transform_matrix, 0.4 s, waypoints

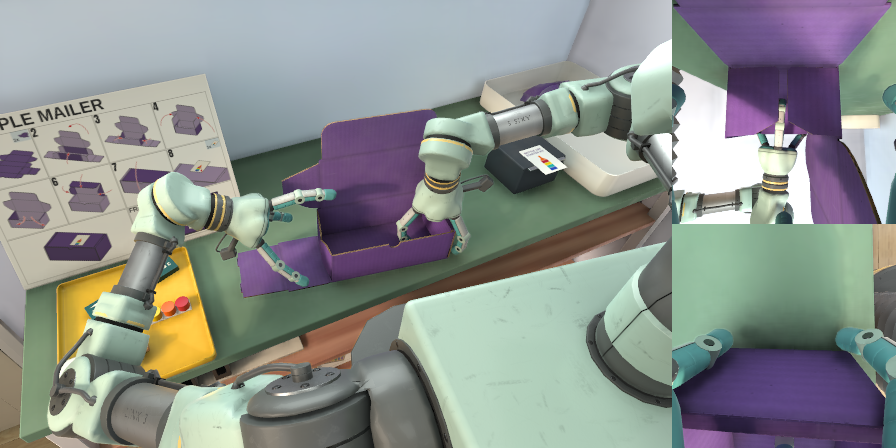R 465 -109 23, 9 -11 -99, -85 51 -14, 93, tips 0 -55 147, 49 28 147, -45 27 146. L 471 144 88, -1 -87 -50, 87 24 -43, 142, tips 0 91 141, 79 -45 142, -78 -45 142. Base. Camera -54 230 665, 67 -18 -73, -26 -97 0
right matrix: -0.520 -0.849 0.094 0.465 -0.853 0.511 -0.109 -0.109 0.044 -0.137 -0.990 0.023; gripper: 0.093; thumb: 0.000 -0.055 0.147; index: 0.049 0.028 0.147; middle: -0.045 0.027 0.146
left matrix: -0.493 0.870 -0.007 0.471 0.434 0.239 -0.868 0.144 -0.754 -0.432 -0.496 0.088; gripper: 0.142; thumb: 0.000 0.091 0.141; index: 0.079 -0.045 0.142; middle: -0.078 -0.045 0.142
base: 0.000 0.000 0.000

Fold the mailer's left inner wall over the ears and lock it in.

right matrix: -0.524 -0.848 0.083 0.464 -0.847 0.509 -0.154 -0.109 0.089 -0.151 -0.985 0.012; gripper: 0.096; thumb: 0.000 -0.054 0.147; index: 0.047 0.029 0.147; middle: -0.050 0.029 0.147
left matrix: -0.494 0.869 -0.008 0.472 0.434 0.239 -0.869 0.143 -0.753 -0.433 -0.495 0.087
